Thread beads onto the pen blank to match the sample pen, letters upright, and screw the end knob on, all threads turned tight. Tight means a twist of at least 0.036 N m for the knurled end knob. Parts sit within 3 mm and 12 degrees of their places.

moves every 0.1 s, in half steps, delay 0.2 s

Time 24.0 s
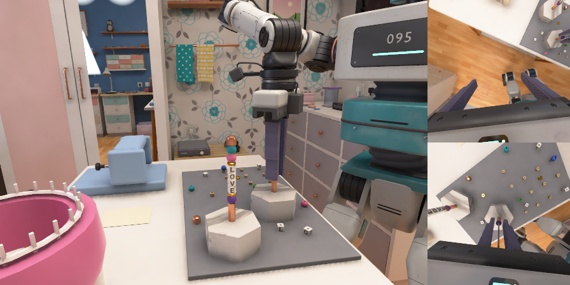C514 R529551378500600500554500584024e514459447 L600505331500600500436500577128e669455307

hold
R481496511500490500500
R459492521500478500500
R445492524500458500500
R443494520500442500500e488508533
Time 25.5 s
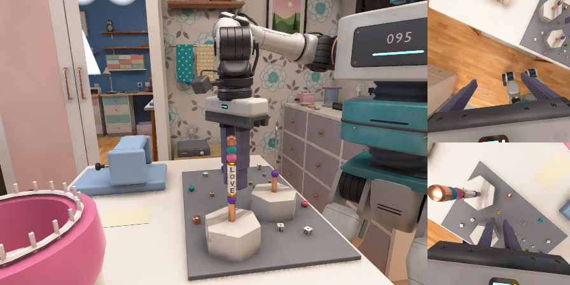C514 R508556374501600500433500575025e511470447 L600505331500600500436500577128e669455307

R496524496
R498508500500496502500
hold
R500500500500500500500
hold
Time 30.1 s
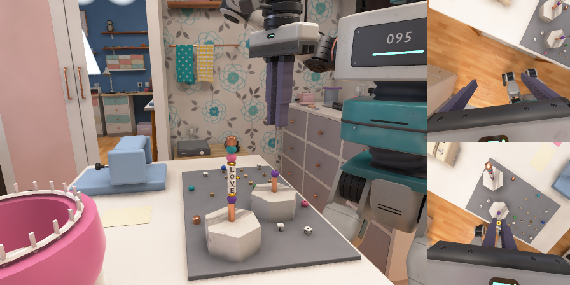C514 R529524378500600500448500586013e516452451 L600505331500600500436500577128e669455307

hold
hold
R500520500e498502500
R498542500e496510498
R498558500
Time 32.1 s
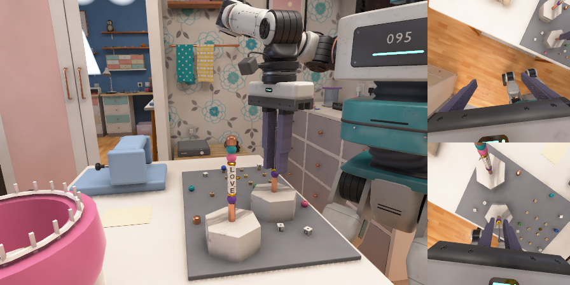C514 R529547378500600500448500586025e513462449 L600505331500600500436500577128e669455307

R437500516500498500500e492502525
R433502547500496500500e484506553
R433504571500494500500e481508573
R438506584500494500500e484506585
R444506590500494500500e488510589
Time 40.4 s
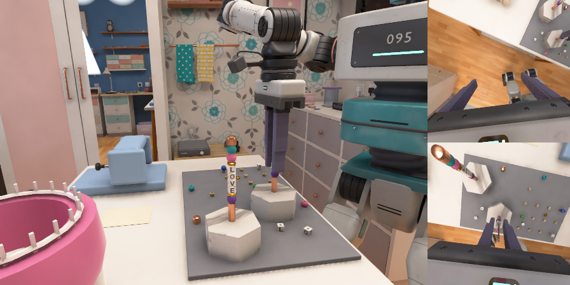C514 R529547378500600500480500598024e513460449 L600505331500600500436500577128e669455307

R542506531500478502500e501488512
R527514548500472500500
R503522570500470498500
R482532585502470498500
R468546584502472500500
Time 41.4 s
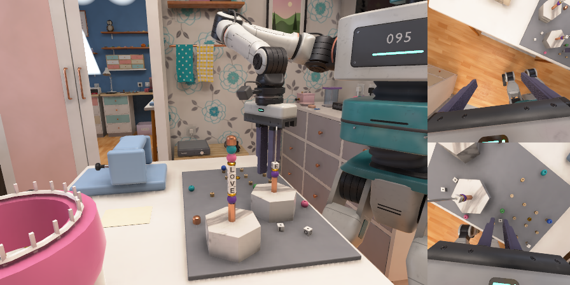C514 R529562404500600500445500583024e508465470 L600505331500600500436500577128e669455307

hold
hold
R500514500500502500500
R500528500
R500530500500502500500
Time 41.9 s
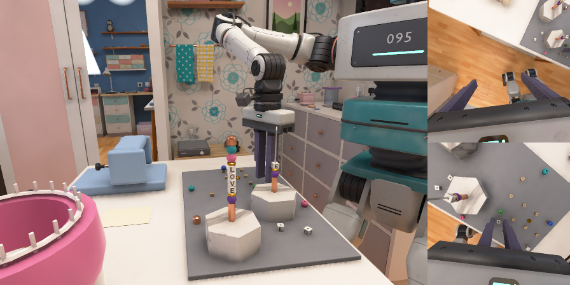C514 R529564405500600500444500583024e508467470 L600505331500600500436500577128e669455307

R500524500
R498518500
R498512500
R500504500
hold
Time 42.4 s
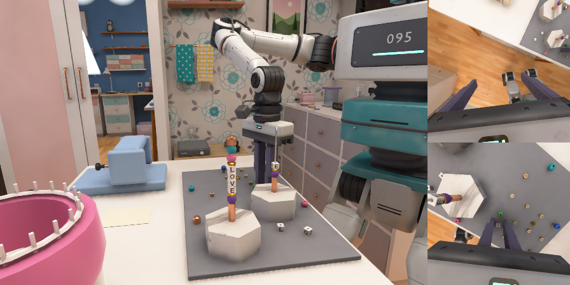C514 R529571405500600500445500584024e507470468 L600505331500600500436500577128e669455307

hold
R500500500500500500485
hold
hold
hold
hold
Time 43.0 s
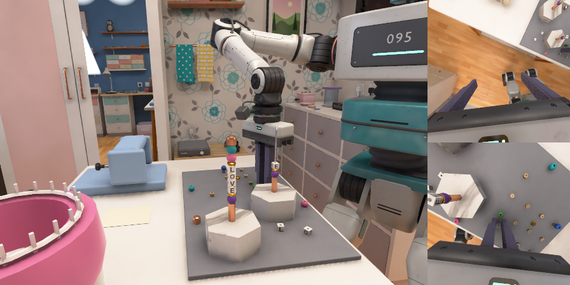C514 R529571405500600500445500584011e507470468 L600505331500600500436500577128e669455307

hold
R500476498500502500497
R500448496
R499422490500504500500e511460507
R501410484500508500500e514450503
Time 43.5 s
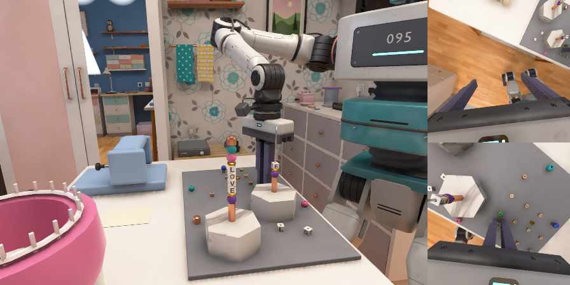C514 R529567404500600500446500584012e507469469 L600505331500600500436500577128e669455307

R500404474500512500500
R500406468500516500500
R500406464500522500500
R498406464502524500500
R495408462502526500500e520458475
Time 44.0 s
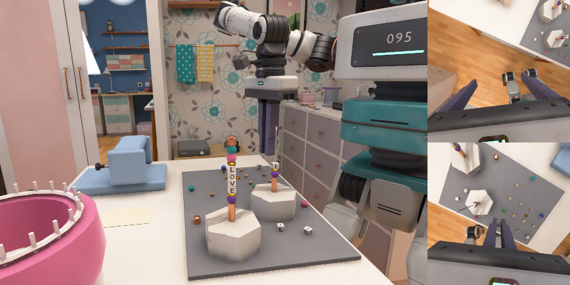C514 R529543398499600499456500590012e510458470 L600505331500600500436500577128e669455307

R497412458500526500500e524458470
R499426448500522500500e523466458
R498444438500516500500e522476446
R498472440500510500500
R499494452500506500500
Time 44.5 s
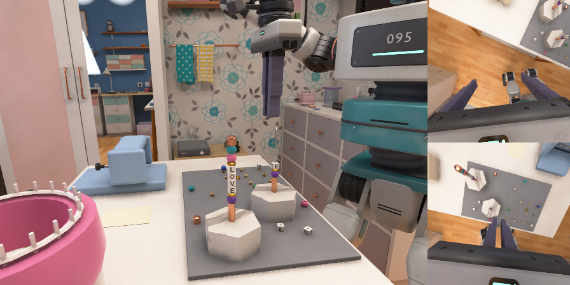C514 R528520386500600500477500597011e516448461 L600505331500600500436500577128e669455307

R498502474
hold
hold
R500500500498500500500
R500500500
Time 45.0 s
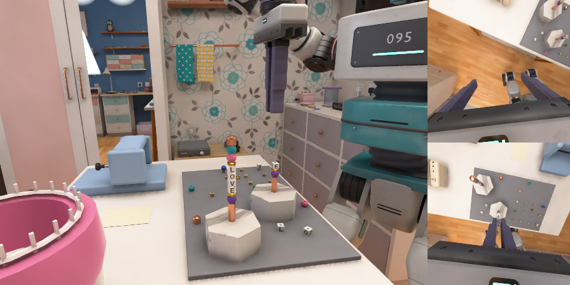C514 R528517378500600501481499598011e519447452 L600505331500600500436500577128e669455307

hold
R500504500
R500518500
R500532500
R500534500
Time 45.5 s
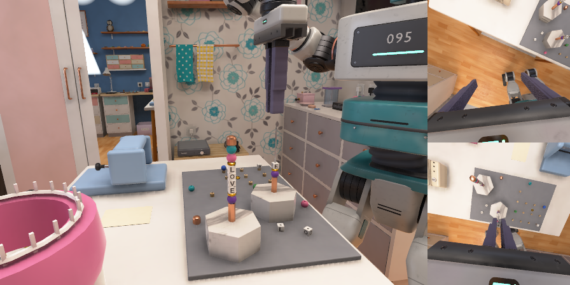C514 R528518378500600500481500598011e519447452 L600505331500600500436500577128e669455307

R500526500
R500518500
R500512500
R500506500
R500502500
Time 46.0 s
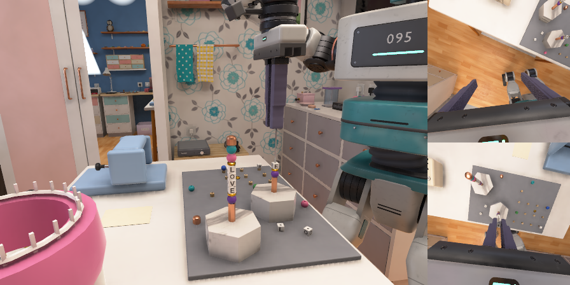C514 R528525378500600500481500598011e517450452 L600505331500600500436500577128e669455307

hold
hold
R500516500
R500532500
R500546500
R500552500e495514492
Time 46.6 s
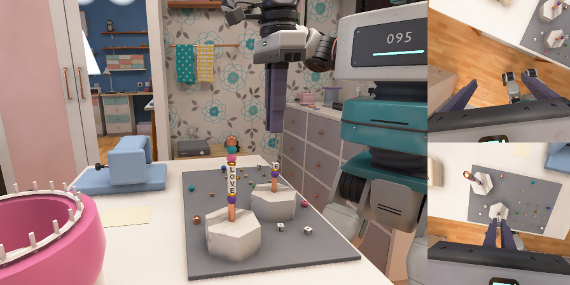C514 R528528378500600500481500598011e517450451 L600505331500600500436500577128e669455307

R500550500
R500540500
R500532500
R500524500
R500514500
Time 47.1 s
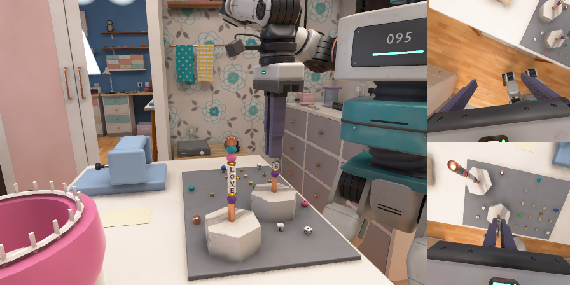C514 R528540378500600500481500598011e515455450 L600505331500600500436500577128e669455307

R500508500500500500513
hold
hold
hold
hold
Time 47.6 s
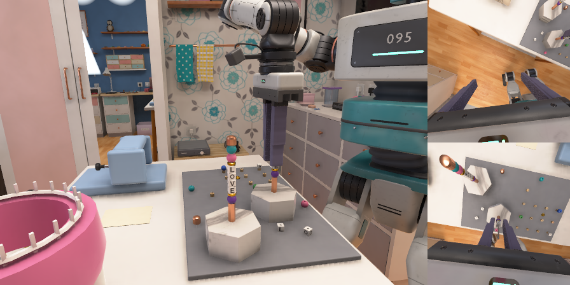C514 R528543378500600500481500598025e514457449 L600505331500600500436500577128e669455307

hold
R481498491500494500500
R465496480500488500500
R470500466500482500500
R489508453500476502500
R518518437500472502500
R543526427500472500500e529520426
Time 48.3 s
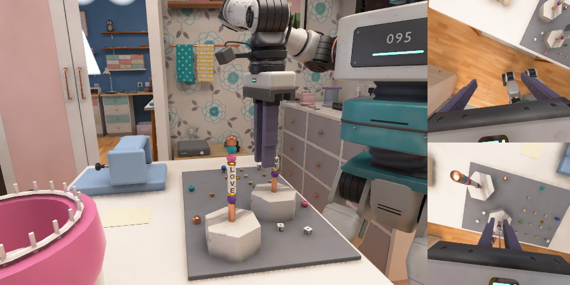C514 R522543374500600500473500596024e514459446 L600505331500600500436500577128e669455307

R562534434500474500500e533518430
R567542449498476500500
R558552472498478500500
R544558491498482500500
R524556502498488500500
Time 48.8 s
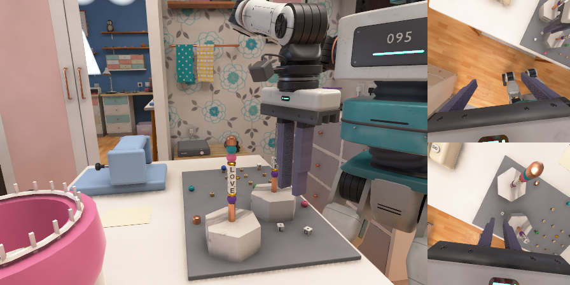C514 R534551357500600501450499586024e521465428 L600505331500600500436500577128e669455307

R511546507498494500500
R502526506500498500500
hold
hold
hold
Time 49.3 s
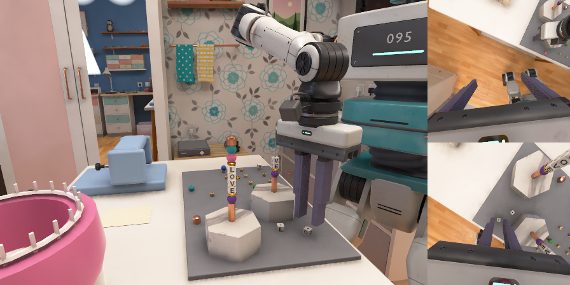C514 R540564357500600500441500581024e522471425 L600505331500600500436500577128e669455307

R500514500500494500500
R500528500500488500500
R500530500500490500500
R500524500
R500518500
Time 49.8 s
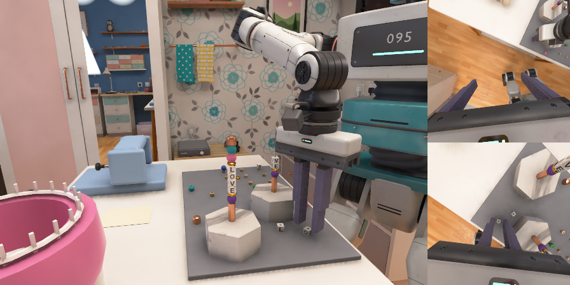C514 R540567357500600500438500578024e522473424 L600505331500600500436500577128e669455307

R500512500
hold
hold
R500500500500500500485
hold
hold
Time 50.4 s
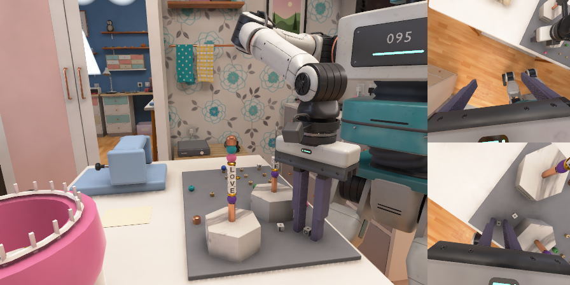C514 R540571357500600500436500577024e522475424 L600505331500600500436500577128e669455307

hold
hold
hold
R502474498500502500497
R504446496500504500500
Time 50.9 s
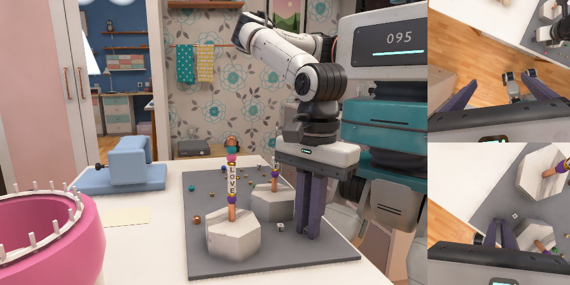C514 R540571357500600500436500577012e522475424 L600505331500600500436500577128e669455307

R502420494500510500500e507450508
R502406496500516500500
R498398504500522500500
R491400513500526500500
R482402523500526500500
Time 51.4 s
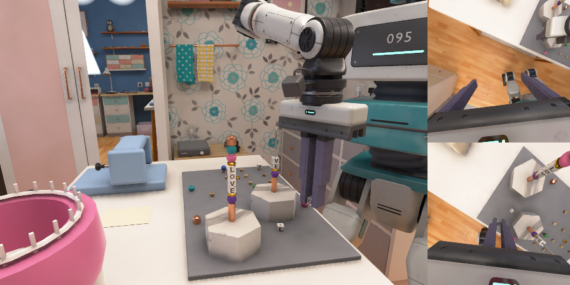C514 R541552356499600500444500583011e523466426 L600505331500600500436500577128e669455307

R478406534502526498500
R475412546502528498500
R473418552500526500500e494452559
R472430558500524500500
R470446560502522500500
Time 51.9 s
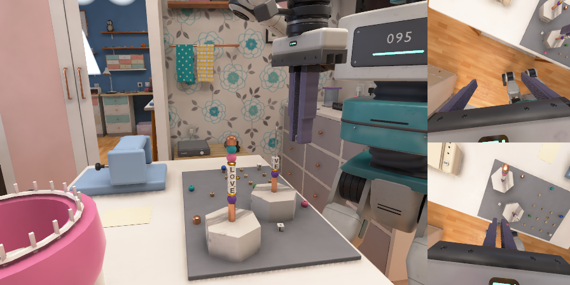C514 R536529363500600500464500593011e521453437 L600505331500600500436500577128e669455307

R473474550502514500500
R480496537502508500500
R489504521
hold
R500502500
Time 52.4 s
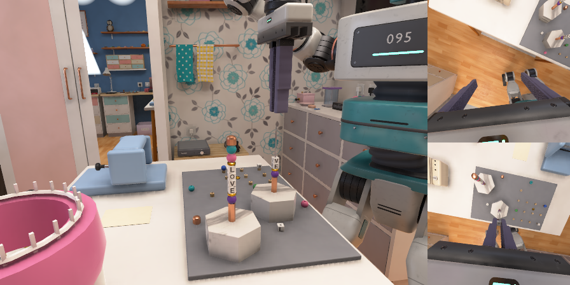C514 R529517377500600500480500598011e519447452 L600505331500600500436500577128e669455307

hold
R500504500
R500518500
R500532500
R498532500
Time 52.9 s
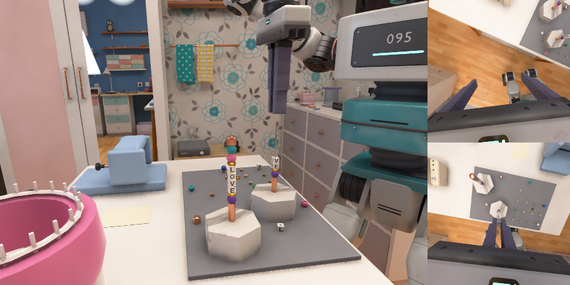C514 R529518378500600500481500598011e518447452 L600505331500600500436500577128e669455307

R500526500
R500518500
R500512500
R500506500
Re502494502
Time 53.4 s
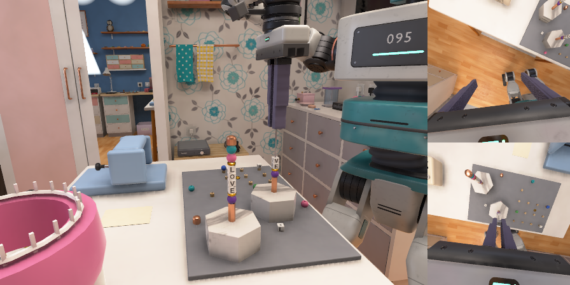C514 R529525378500600500480500598011e517450452 L600505331500600500436500577128e669455307

hold
R500500500
R500504500
R500522500
R500540500
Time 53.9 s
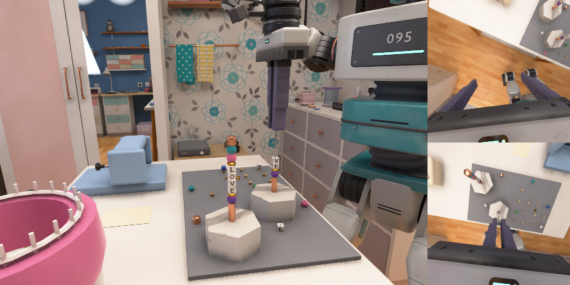C514 R529526378500600500481500598011e517449451 L600505331500600500436500577128e669455307

R500552500
R500552500
R500542500
R500528498
R500516500
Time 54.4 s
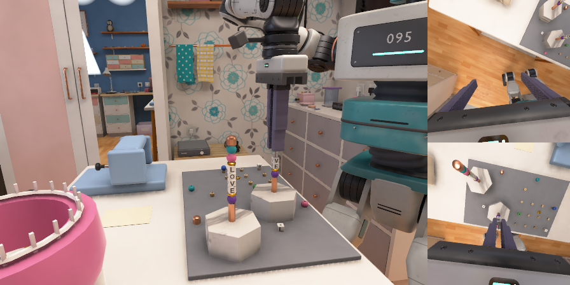C514 R529537378500600500481500598011e515454450 L600505331500600500436500577128e669455307

R500506500500500500513
R500502500
hold
hold
hold
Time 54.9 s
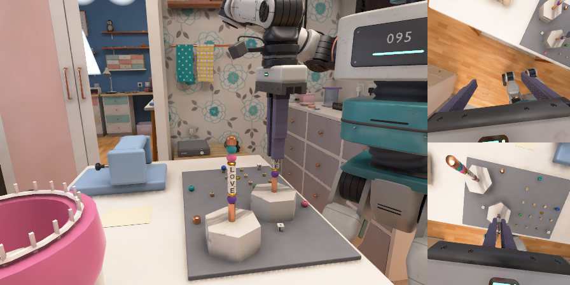C514 R529540378500600500481500598015e515456449 L600505331500600500436500577128e669455307

hold
hold
hold
R516498501500512500500
R532498502498526500500e510482495
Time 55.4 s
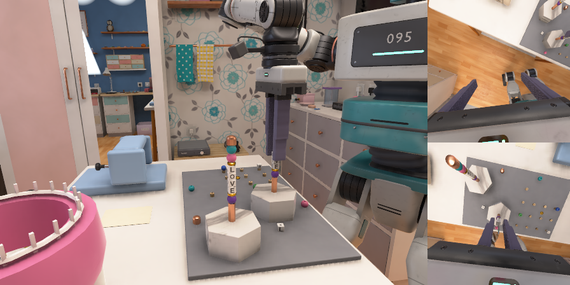C514 R529541378500600500481500598024e515456449 L600505331500600500436500577128e669455307

R540500497498544500500e515476487
R540504491500560500500
R537504483500568500500
R533502478500570500500
R522502468500572498500
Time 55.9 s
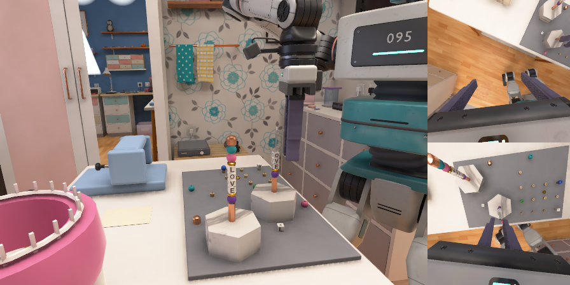C514 R538541377499600500518500598024e517452446 L600505331500600500436500577128e669454307

R509504459498572498500e526490462
R491514455500570500500
R475524454500568500500
R463542460498570500500
R460556469498570500500
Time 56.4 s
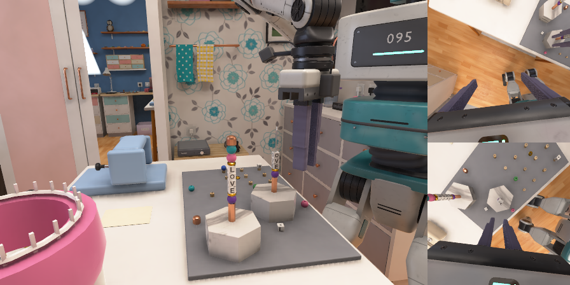C514 R540543367500600501575500566024e524449436 L600505331500600500436500577128e669455307

R460566479498568500500
R465568486498564500500
R476558494500550502500
R486544497500534502500e493530492
R494524498498518502500
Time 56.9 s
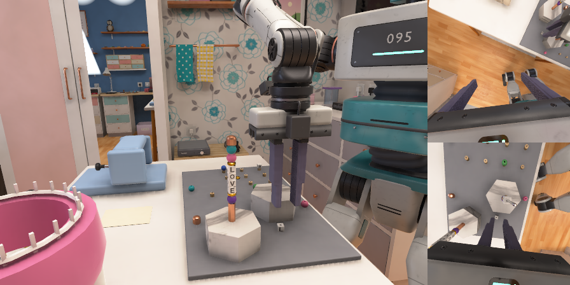C514 R530559360500600500600500509024e524458428 L600505331500600500436500577128e669455307

hold
hold
hold
R500514500
R500528500
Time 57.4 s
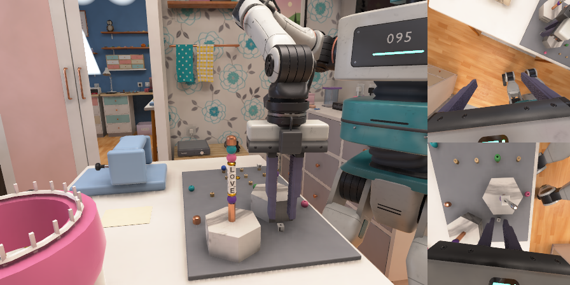C514 R529563360499600500600501497024e523462427 L600505331500600500436500577128e669455307

R500532502
R500524500
R500516500
R500510500e494516500
hold
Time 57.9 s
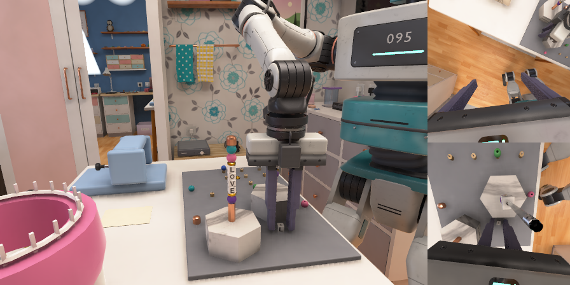C514 R529569360499600500600501497024e523466426 L600505331500600500436500577128e669455307

R500502500
hold
R500500500500500498485
hold
R500500500500500500500
hold
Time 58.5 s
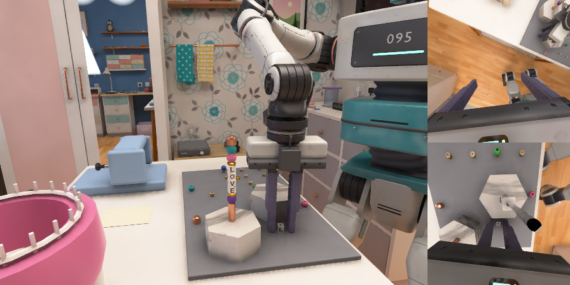C514 R529571360500600500600500498024e522468426 L600505331500600500436500577128e669455307

hold
hold
R500500500500500500497
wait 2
R504476496
R510450493500498500500
R514424493500496500500
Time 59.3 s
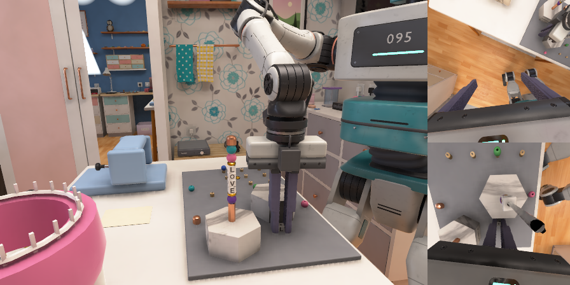C514 R529571360500600500600500498012e522468426 L600505331500600500436500577128e669455307

R514410495500494500500
R510402497500490500500
R504402504502488500500
R497402514502488500500
R491404523500488500500e504452534
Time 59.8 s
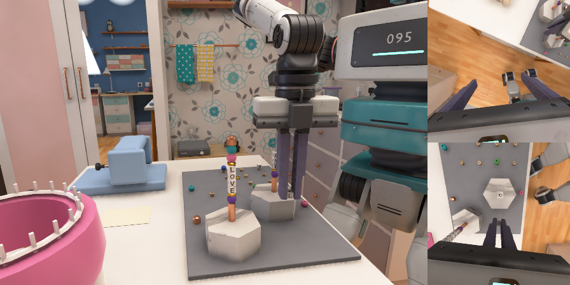C514 R532550359500600499600501503011e524457429 L600505331500600500436500577128e669455307

R488408533500488500500
R487414543502488500500
R488428553502488498500
R492446561502490498500
R498472554500494500500
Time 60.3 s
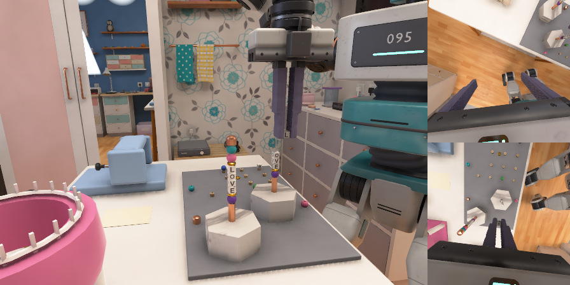C514 R529524366499600499599501514011e524445440 L600505331500600500436500577128e669455307

R503494542
R501502522502498500500
hold
R500502500
hold
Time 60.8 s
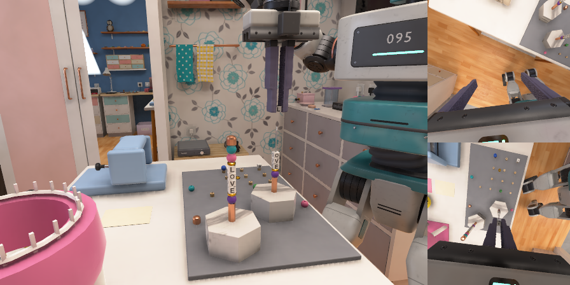C514 R529517378500600499598500520011e522442453 L600505331500600500436500577128e669455307

hold
R500500500
R500510500
R500526500
R500534500
R500530500
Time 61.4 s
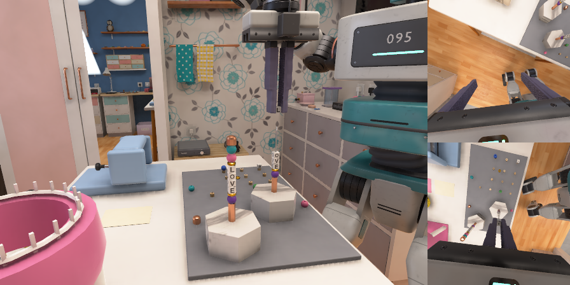C514 R529518378500600500598500520011e521442452 L600505331500600500436500577128e669455307

R502520498
R502514500e502498498
R500510500
hold
hold
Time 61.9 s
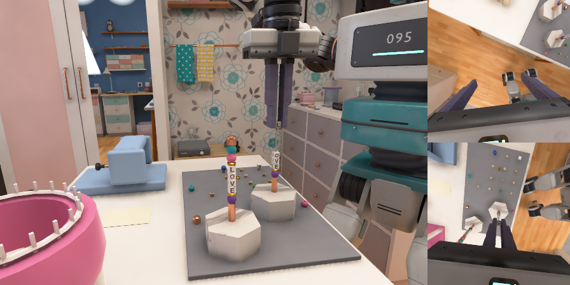C514 R529525378500600500598500520011e520444451 L600505331500600500436500577128e669455307

hold
R500516500
R500532500
R500540500
R500538500
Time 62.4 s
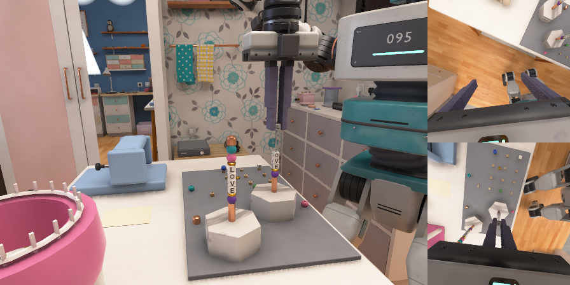C514 R529526378500600500598500520011e520445451 L600505331500600500436500577128e669455307

R500532502
R500524500
R498516500
R500508500500500500513
R500502500
